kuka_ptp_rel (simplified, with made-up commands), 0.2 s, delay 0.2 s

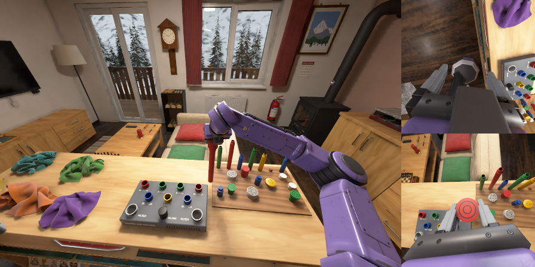R joints 97 48 106 107 28 116 25, 580 -198 377, 60 -10 -80, -16 -99 0, 44. L joints 169 94 39 110 -13 -161 137, 381 464 331, 0 0 -100, 72 -69 0, 94. Torso joints 776. Base. Camera 137 -23 713, 81 -22 -54, -26 -97 0

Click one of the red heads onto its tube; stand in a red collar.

R: PTP_REL {A1 -0.03, A2 -1.47, A3 -0.43, A4 -0.33, A5 -0.20, A6 -0.11, A7 1.01}
R: GRIP(34.4)
L: PTP_REL {A1 0.00, A2 -0.05, A3 0.03, A4 0.06, A5 0.05, A6 0.02, A7 0.07}
